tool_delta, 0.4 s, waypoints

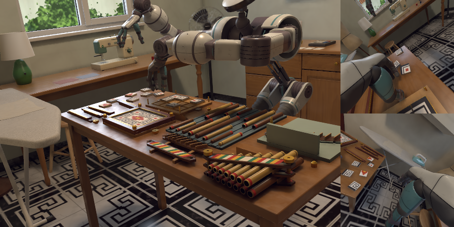R -258 202 2100, 0 100 0, -83 0 -56, 119, tips 21 -14 152, 30 130 154, 6 130 155. L -99 402 1686, -1 100 0, 61 0 -79, 47, tips 21 -24 153, 29 -91 155, 6 -92 154. Base. Camera 1265, -3 31 95, 99 10 0

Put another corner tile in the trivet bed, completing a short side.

R500500500 L542437511500500526510t500504500i500496500m500496500 B500500500
